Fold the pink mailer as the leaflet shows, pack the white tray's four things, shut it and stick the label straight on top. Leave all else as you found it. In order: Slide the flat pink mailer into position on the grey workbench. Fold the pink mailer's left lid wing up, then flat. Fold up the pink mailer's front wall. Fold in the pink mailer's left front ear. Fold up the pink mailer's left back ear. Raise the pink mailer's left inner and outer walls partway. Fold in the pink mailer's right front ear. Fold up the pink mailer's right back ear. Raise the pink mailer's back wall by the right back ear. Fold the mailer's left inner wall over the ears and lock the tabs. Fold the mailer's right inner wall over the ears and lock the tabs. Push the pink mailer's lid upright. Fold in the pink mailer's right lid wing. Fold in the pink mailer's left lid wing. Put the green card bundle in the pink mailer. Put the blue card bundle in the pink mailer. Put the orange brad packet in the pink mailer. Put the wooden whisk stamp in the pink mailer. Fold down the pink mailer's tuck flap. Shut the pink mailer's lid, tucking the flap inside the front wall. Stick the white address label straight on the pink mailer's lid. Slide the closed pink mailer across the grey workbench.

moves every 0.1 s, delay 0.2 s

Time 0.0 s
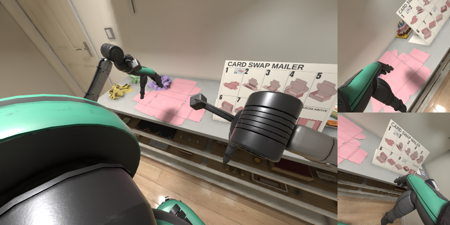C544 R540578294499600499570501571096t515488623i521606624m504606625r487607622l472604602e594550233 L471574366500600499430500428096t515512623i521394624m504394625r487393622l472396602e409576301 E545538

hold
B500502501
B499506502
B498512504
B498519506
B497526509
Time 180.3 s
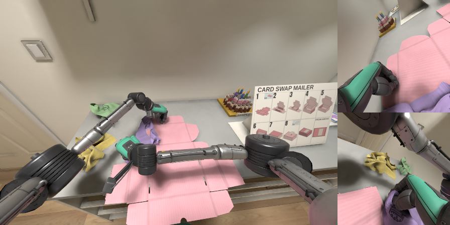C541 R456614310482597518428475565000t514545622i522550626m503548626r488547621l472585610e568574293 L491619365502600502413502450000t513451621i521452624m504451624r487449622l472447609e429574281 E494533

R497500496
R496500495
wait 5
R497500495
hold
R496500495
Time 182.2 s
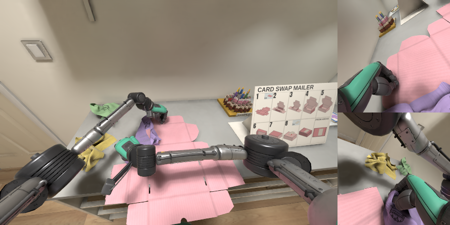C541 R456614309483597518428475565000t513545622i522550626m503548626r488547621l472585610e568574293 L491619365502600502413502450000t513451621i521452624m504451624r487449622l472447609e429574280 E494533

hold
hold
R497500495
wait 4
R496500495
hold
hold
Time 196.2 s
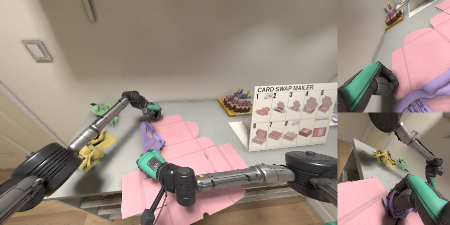C541 R477616297477595522427468561000t512547621i523551626m503550626r488547621l472585610e592576281 L482619370501600500419501441000t513451621i521453623m504451623r487449622l472447609e428573281 E494533

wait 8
R498502492
hold
hold
hold
R498501492
hold
hold
R498502492
hold
R498502491
hold
hold
hold
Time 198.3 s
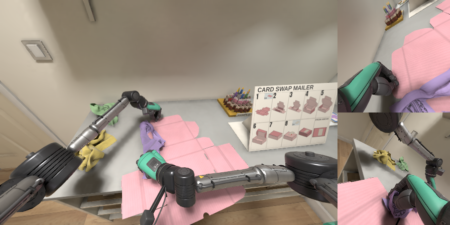C541 R477616296477595522427468561000t512547621i523551626m503550626r488547621l472585610e592576280 L482619370501600501419501441000t513451621i521453623m504451623r487449622l472447609e428573281 E494533

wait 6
R499501493
hold
hold
hold
R498502493
hold
hold
hold
hold
R498501493
hold
hold
hold
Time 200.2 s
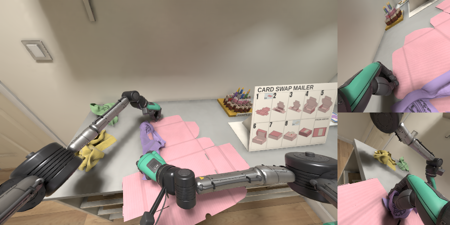C541 R477616296477595522427468561000t512547621i523551626m503550626r488547621l472585610e592576280 L482619370501600501419501441000t513451621i521453623m504451623r487449622l472447609e428573281 E494533

hold
R498502492
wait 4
R498501492
hold
hold
hold
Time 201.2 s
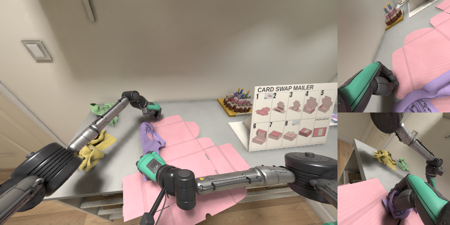C541 R477616295477595522427468561000t512547621i523551626m503550626r488547621l472585610e592577280 L482619370501600500419501441000t513451621i521453623m504451623r487449622l472447609e428573281 E494533

hold
hold
R498501492
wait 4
R498502492
hold
hold
R498501491
hold
hold
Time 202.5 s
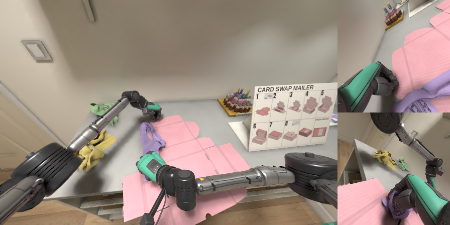C541 R478616295477595522428468561000t512547621i523551626m503550626r488547621l472585610e592577280 L482619370501600500419501441000t513451621i521453623m504451623r487449622l472447609e428573281 E494533

hold
hold
hold
hold
hold
